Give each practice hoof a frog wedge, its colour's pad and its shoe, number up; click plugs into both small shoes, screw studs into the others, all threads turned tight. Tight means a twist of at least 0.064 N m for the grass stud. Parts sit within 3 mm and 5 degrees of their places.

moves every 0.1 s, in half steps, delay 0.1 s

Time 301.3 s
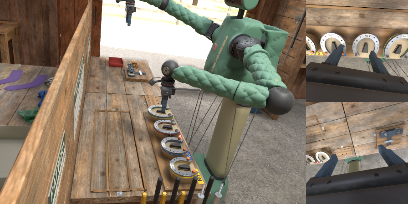C526 R465578700500600500480500598110e530541808 L534650535500600501500499600070e646592475

hold
hold
hold
hold
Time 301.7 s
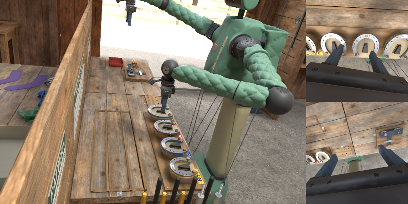C526 R465578700500600500480500598110e530541808 L534650535500600500500500600070e646592475

L499498502
hold
hold
hold
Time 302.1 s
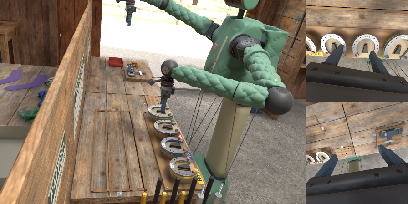C526 R465578700500600500480500598110e530541808 L534650535500600500500500600070e646593475

hold
hold
hold
hold
